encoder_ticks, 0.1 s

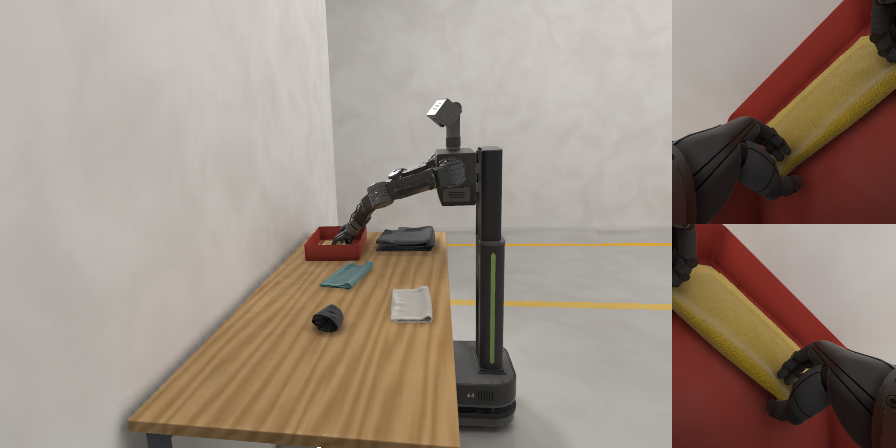R joints 70 38 -101 93 26 -54 83, 585 -146 25, 9 0 -100, 100 0 9, 29, tips 12 19 104, 18 60 105, 3 60 105, -11 61 102, -24 62 92. L joints 79 19 -115 86 31 -57 98, 585 43 25, 9 0 -100, -100 0 -9, 28, tips 12 -19 104, 18 -59 105, 3 -60 105, -11 -60 102, -23 -62 92. Torso joints 745. Base. Camera 201 2271 676, 17 -96 -22, -99 -16 -6
2843,2478,899,3103,2342,1435,2997,29,12,19,104,18,60,105,3,60,105,-11,61,102,-24,62,92,2948,2268,744,3025,2404,1398,3158,28,12,-19,104,18,-59,105,3,-60,105,-11,-60,102,-23,-62,92,745,0,0,2048

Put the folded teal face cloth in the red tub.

2862,2478,892,3110,2387,1423,2975,34,12,16,104,18,63,105,3,63,105,-11,64,102,-24,65,92,2962,2271,744,3034,2441,1397,3140,33,12,-16,104,18,-63,105,3,-63,105,-11,-63,102,-23,-64,92,746,0,0,2048
